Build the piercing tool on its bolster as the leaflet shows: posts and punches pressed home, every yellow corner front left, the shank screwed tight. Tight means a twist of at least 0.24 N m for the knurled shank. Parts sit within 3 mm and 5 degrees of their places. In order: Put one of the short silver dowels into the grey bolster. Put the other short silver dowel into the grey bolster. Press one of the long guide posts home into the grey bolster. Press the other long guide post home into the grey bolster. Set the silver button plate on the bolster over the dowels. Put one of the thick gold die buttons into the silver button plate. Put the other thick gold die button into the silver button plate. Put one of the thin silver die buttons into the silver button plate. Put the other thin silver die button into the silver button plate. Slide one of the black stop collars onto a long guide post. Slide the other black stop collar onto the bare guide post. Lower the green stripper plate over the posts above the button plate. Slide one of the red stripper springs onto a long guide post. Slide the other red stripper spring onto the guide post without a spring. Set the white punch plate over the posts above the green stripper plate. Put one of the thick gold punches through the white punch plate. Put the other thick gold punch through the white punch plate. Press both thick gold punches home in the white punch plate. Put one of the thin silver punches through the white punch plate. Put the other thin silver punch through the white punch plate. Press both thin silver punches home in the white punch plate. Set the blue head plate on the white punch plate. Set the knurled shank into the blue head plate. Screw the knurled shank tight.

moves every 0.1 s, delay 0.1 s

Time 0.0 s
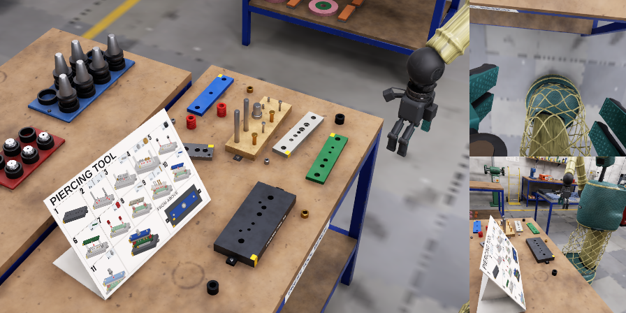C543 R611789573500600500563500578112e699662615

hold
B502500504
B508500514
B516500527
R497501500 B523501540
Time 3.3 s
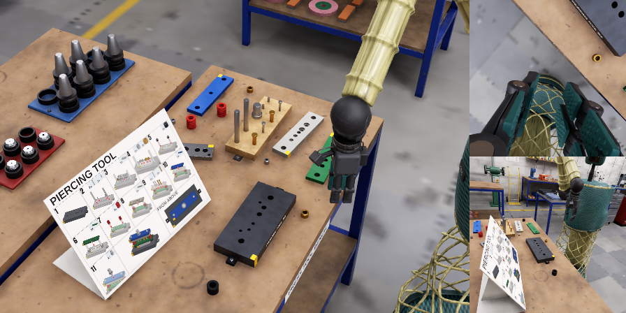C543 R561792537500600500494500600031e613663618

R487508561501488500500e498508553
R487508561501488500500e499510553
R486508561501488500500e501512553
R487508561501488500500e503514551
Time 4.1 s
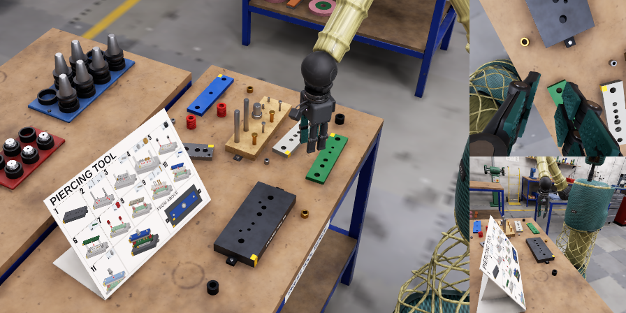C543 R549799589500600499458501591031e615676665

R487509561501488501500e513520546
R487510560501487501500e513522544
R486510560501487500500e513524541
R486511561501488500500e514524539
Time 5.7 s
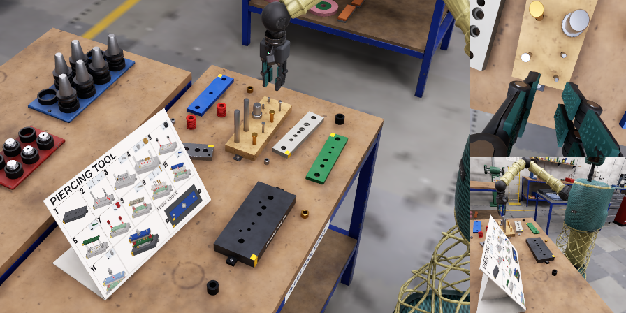C543 R529822682500600499412501547031e633716716

R499510503
hold
hold
hold
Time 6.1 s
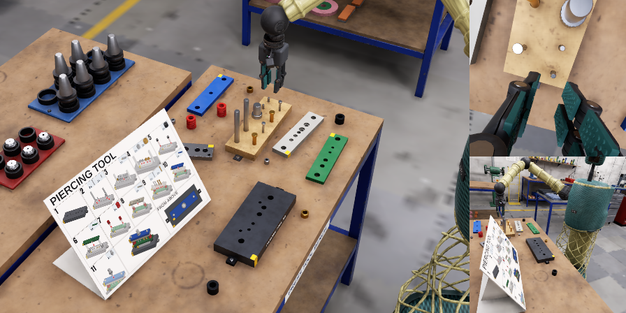C543 R528826684500600500411500546031e632718717

hold
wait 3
R500499498
hold
hold
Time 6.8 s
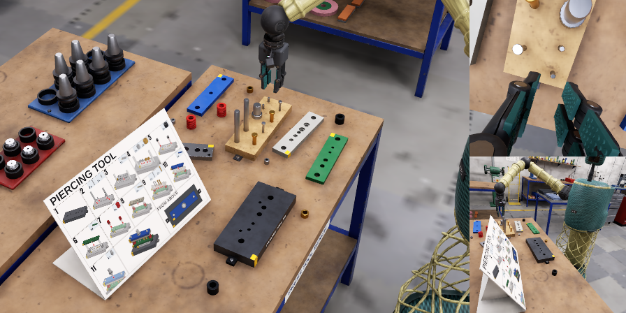C543 R528826683500600500411500546031e632717716

hold
R498505499
R496512499e493507500
R497520499
R500523500
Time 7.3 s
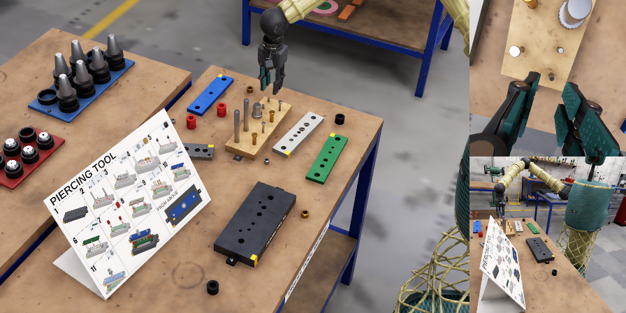C543 R527829683500600500411500546031e629720716

R501517500
R501510499
R500504499
hold
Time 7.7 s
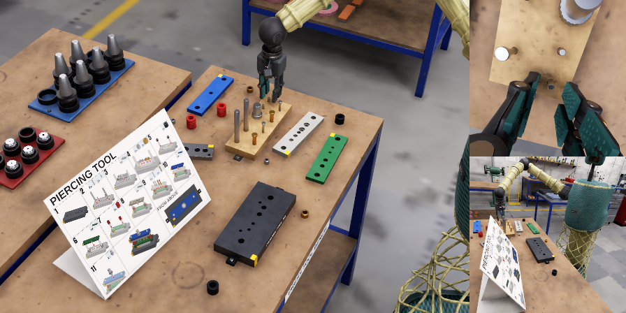C543 R527836683500600500411500546031e627721716

hold
hold
R500499499500500500470
hold
hold
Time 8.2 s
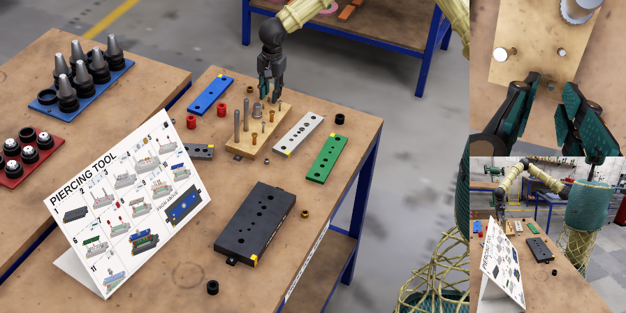C543 R527836683500600500411500546024e627721716

hold
hold
hold
R500497500
R500491500
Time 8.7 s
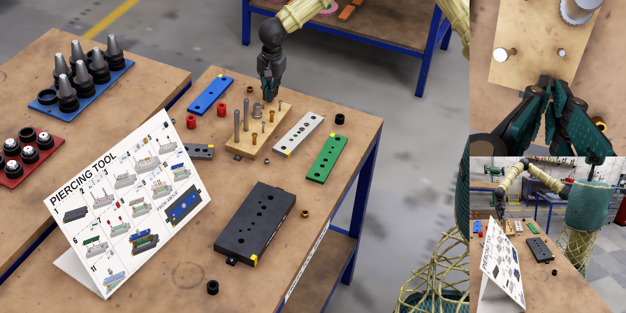C543 R527836683500600500411500546007e627721716

R501482499
R500474499e510494502
R499470488
R498471468
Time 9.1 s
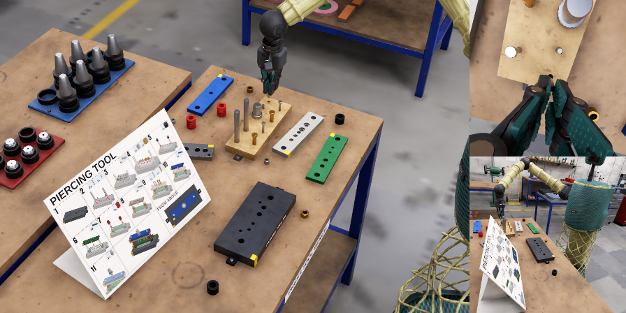C543 R527828683499600500411500546007e630719716

R496475451e487479482
R495479442e481481479
R495485439e477482475
R496490438e475483472
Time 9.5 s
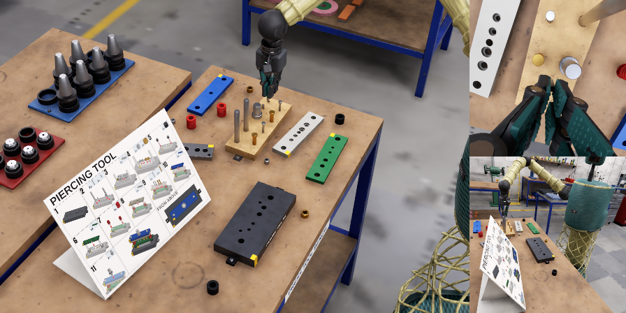C543 R525817658500600501411499546007e622709706

R495493438e474485471
R495495437e472486469
R496498437e472488468
R496500437e471489465
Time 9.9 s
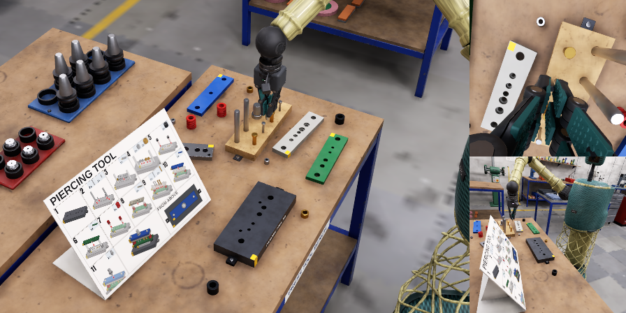C543 R524815635500600501411500546007e614703696

R495501438e471491463
R495503437e471493462
R495505437e470496460
R495507438e471497459
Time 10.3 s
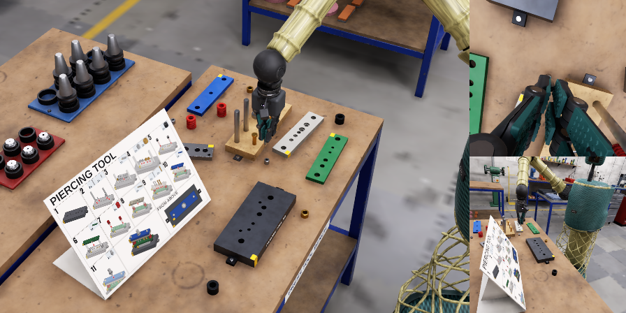C543 R522816605500600501411500546007e597698675

R495509440e472500458
R496511444e474502460
R497514450e477505464
R497516458
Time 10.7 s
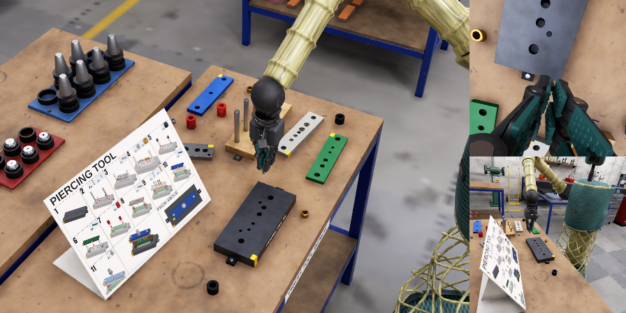C543 R520821580500600501411500546007e586699656

R497517469
R498518481
R499517491
R499512497
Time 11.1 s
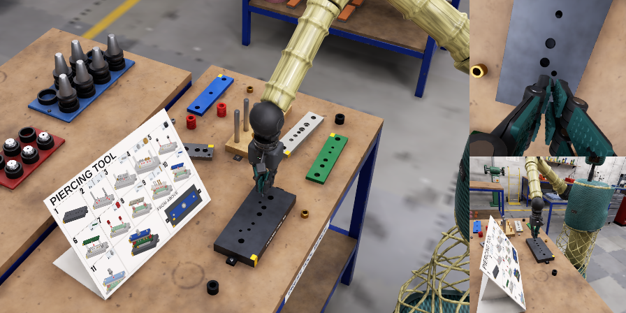C543 R519828571500600500411500546007e580702647

R500506499
hold
R500500500
hold
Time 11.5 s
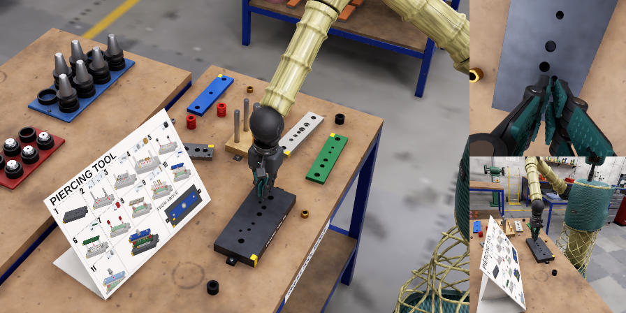C543 R519830570500600500411500546007e579703647

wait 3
R501500500
hold
hold
R500500500
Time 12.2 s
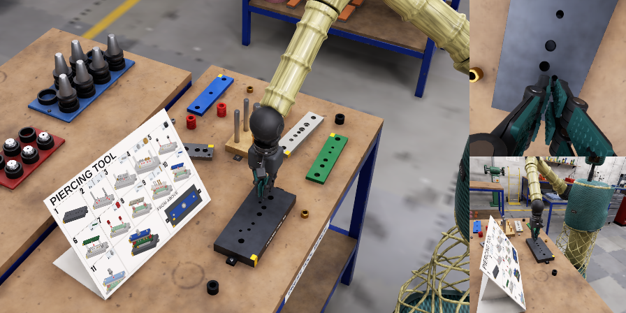C543 R519830571500600500411500546007e579703647

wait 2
R499500500
R497501500
R497501499
R497502499
R499504499
